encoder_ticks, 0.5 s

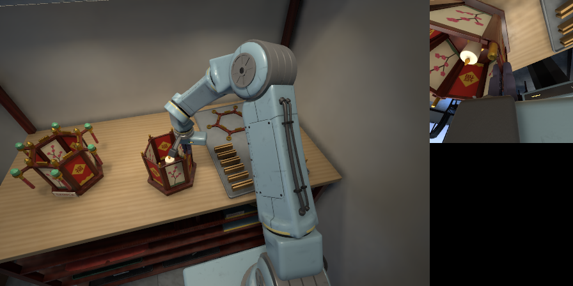R joints 6 39 31 104 -41 52 45, 550 134 165, 0 0 -100, -34 -94 0, 4. Torso joints 579. Base. Camera 17 164 747, 67 -18 -72, -25 -97 0
2118,2494,2398,3227,1581,2641,2557,4,579,0,0,2048

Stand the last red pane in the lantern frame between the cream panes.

2118,2495,2397,3228,1581,2639,2558,16,578,0,0,2048
